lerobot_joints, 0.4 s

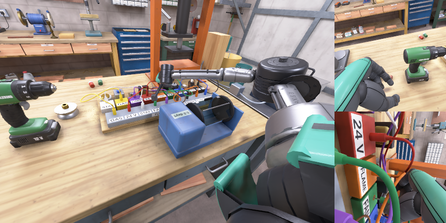R joints 114 67 -119 94 33 -61 26, 605 -498 81, 9 -77 -63, 99 11 0, 1, tips 16 36 124, 16 60 125, 7 44 66, -10 42 59, -21 40 54. L joints 120 70 -88 94 110 -69 30, 536 264 286, -6 -48 -88, -99 10 1, 10, tips 15 -28 125, 15 -65 126, 7 -43 74, -10 -40 66, -22 -39 59. Torso joints 248. Base. Head -39 33. Camera 123 -57 413, 58 -54 -61, -63 -77 8
{"right_j1.pos": 113.5, "right_j2.pos": 66.5, "right_j3.pos": -118.8, "right_j4.pos": 93.9, "right_j5.pos": 33.0, "right_j6.pos": -61.0, "right_j7.pos": 26.1, "right_grip.pos": 1, "right_thumb_x.pos": 16.1, "right_thumb_y.pos": 35.8, "right_thumb_z.pos": 123.5, "right_index_x.pos": 15.7, "right_index_y.pos": 59.7, "right_index_z.pos": 124.7, "right_middle_x.pos": 6.8, "right_middle_y.pos": 44.3, "right_middle_z.pos": 66.2, "right_ring_x.pos": -10.3, "right_ring_y.pos": 41.7, "right_ring_z.pos": 59.3, "right_little_x.pos": -21.4, "right_little_y.pos": 40.1, "right_little_z.pos": 53.9, "left_j1.pos": 120.0, "left_j2.pos": 69.9, "left_j3.pos": -87.8, "left_j4.pos": 93.5, "left_j5.pos": 109.7, "left_j6.pos": -69.1, "left_j7.pos": 30.0, "left_grip.pos": 11, "left_thumb_x.pos": 15.3, "left_thumb_y.pos": -28.4, "left_thumb_z.pos": 124.6, "left_index_x.pos": 15.0, "left_index_y.pos": -64.6, "left_index_z.pos": 125.8, "left_middle_x.pos": 6.7, "left_middle_y.pos": -43.0, "left_middle_z.pos": 73.9, "left_ring_x.pos": -10.0, "left_ring_y.pos": -40.3, "left_ring_z.pos": 65.6, "left_little_x.pos": -21.5, "left_little_y.pos": -38.8, "left_little_z.pos": 59.3, "t1.pos": 247.5, "forward.pos": 0.0, "left.pos": 0.0, "turn_left.pos": 0.0, "pan.pos": -39.4, "tilt.pos": 32.6}

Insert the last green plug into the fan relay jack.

{"right_j1.pos": 113.4, "right_j2.pos": 66.3, "right_j3.pos": -119.0, "right_j4.pos": 94.2, "right_j5.pos": 32.7, "right_j6.pos": -61.1, "right_j7.pos": 26.6, "right_grip.pos": 0, "right_thumb_x.pos": 15.4, "right_thumb_y.pos": 38.7, "right_thumb_z.pos": 122.6, "right_index_x.pos": 15.9, "right_index_y.pos": 55.8, "right_index_z.pos": 123.5, "right_middle_x.pos": 6.7, "right_middle_y.pos": 44.4, "right_middle_z.pos": 66.1, "right_ring_x.pos": -10.4, "right_ring_y.pos": 41.8, "right_ring_z.pos": 58.5, "right_little_x.pos": -21.3, "right_little_y.pos": 40.6, "right_little_z.pos": 53.6, "left_j1.pos": 120.2, "left_j2.pos": 69.9, "left_j3.pos": -87.7, "left_j4.pos": 93.5, "left_j5.pos": 109.7, "left_j6.pos": -69.2, "left_j7.pos": 30.0, "left_grip.pos": 10, "left_thumb_x.pos": 15.2, "left_thumb_y.pos": -28.5, "left_thumb_z.pos": 124.6, "left_index_x.pos": 14.9, "left_index_y.pos": -64.4, "left_index_z.pos": 125.7, "left_middle_x.pos": 6.6, "left_middle_y.pos": -43.1, "left_middle_z.pos": 74.1, "left_ring_x.pos": -10.1, "left_ring_y.pos": -40.4, "left_ring_z.pos": 65.7, "left_little_x.pos": -21.2, "left_little_y.pos": -38.8, "left_little_z.pos": 59.4, "t1.pos": 246.2, "forward.pos": -0.1, "left.pos": 0.0, "turn_left.pos": 0.0, "pan.pos": -39.4, "tilt.pos": 32.6}
